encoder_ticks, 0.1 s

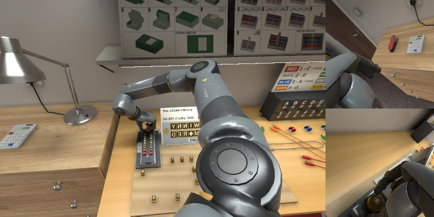R joints 72 75 -93 79 -105 92 -42, 513 -445 937, 0 0 -100, -44 -90 0, 21, tips 16 20 124, 26 72 125, 6 44 75, -13 40 66. L joints 65 66 -26 116 70 -102 52, 570 208 1302, 0 0 -100, -100 0 0, 96, tips 17 13 122, 29 -106 123, 6 -107 125, -18 -107 121. Torso joints 724. Base. Head -51 38. Camera 105 -67 1493, 50 -61 -61, -78 -63 0
2869,2896,995,2945,848,3090,1568,21,16,20,124,26,72,125,6,44,75,-13,40,66,2786,2796,1755,3366,2841,886,2645,96,17,13,122,29,-106,123,6,-107,125,-18,-107,121,724,0,0,2048,1469,2475

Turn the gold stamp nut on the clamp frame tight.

2868,2895,995,2944,849,3091,1569,15,17,26,124,26,68,125,6,44,75,-13,40,67,2786,2796,1755,3366,2841,885,2645,96,17,13,122,29,-106,123,6,-107,125,-18,-107,121,725,0,0,2048,1471,2475
